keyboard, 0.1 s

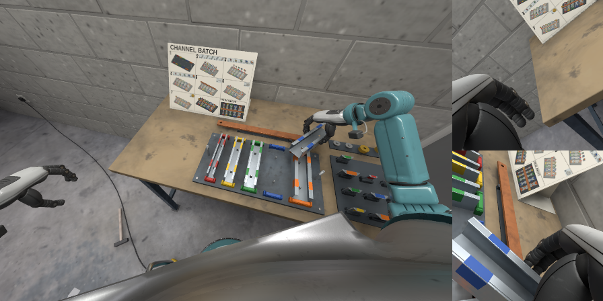R 333 439 373, 5 100 -3, -56 5 82, 46, tips 15 14 124, 21 75 125, 4 76 125. L -453 409 152, 0 99 14, -1 14 -99, 50, tips 15 -15 125, 21 -79 126, 4 -79 125. Base. Head -15 55. Camera 546, 0 82 57, 100 0 0

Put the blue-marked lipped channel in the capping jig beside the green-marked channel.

R> a23 r1 s15 q7 x15
